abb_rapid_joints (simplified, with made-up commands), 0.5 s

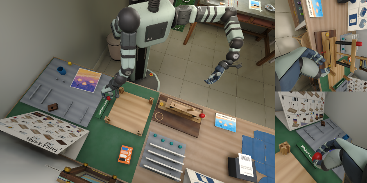R joints 141 1 -13 127 28 -12 109, 376 -410 171, 27 -6 -96, -51 -86 -9, 18, tips 12 24 104, 20 54 105, 5 54 105, -9 36 47. L joints 104 73 69 101 34 -32 40, 512 225 243, 13 -99 -4, -35 -8 93, 20, tips 12 -23 105, 18 -55 105, 3 -55 105, -10 -56 102. Torso joints 764. Base. Camera 730 -371 962, -38 18 -91, 35 93 3
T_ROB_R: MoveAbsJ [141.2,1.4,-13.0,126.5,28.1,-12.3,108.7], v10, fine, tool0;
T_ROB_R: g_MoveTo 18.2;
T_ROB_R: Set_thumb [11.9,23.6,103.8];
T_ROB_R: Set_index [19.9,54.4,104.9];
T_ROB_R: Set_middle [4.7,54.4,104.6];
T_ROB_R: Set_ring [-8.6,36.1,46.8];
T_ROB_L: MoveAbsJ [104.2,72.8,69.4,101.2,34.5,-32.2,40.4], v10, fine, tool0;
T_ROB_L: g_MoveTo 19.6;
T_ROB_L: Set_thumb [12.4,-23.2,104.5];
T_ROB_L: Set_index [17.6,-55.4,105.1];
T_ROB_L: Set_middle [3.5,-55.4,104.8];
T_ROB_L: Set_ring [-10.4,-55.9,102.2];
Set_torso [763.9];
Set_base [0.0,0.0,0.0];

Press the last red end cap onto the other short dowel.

T_ROB_R: MoveAbsJ [147.0,-5.8,-3.0,125.9,24.7,-12.7,99.6], v300, fine, tool0;
T_ROB_R: g_MoveTo 3.3;
T_ROB_R: Set_thumb [12.7,39.8,98.8];
T_ROB_R: Set_index [18.2,45.8,102.5];
T_ROB_R: Set_middle [4.6,45.7,100.9];
T_ROB_R: Set_ring [-8.5,35.6,47.3];
T_ROB_L: g_MoveTo 19.1;
T_ROB_L: Set_thumb [12.3,-23.2,104.5];
T_ROB_L: Set_index [17.6,-55.6,105.1];
T_ROB_L: Set_middle [3.5,-54.7,104.9];
T_ROB_L: Set_ring [-10.5,-55.7,102.2];
